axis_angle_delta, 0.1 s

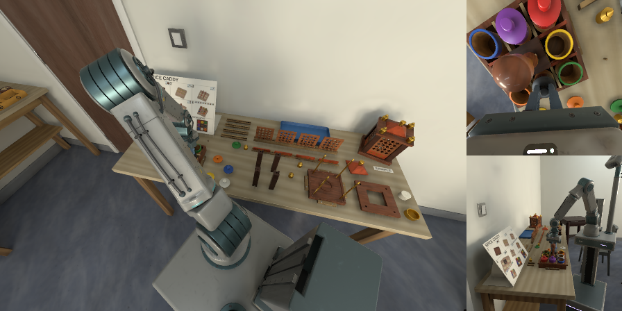R 446 -221 80, 0 0 -100, 0 -100 0, 16. Base. Head -55 52. Camera -33 89 743, 36 -50 -79, -82 -58 0

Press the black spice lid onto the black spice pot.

position: 0.1 0.0 -0.4; rotation: -0.43 -0.47 0.78 0.1; gripper: 0.0
base: 0.0 0.0 0.0
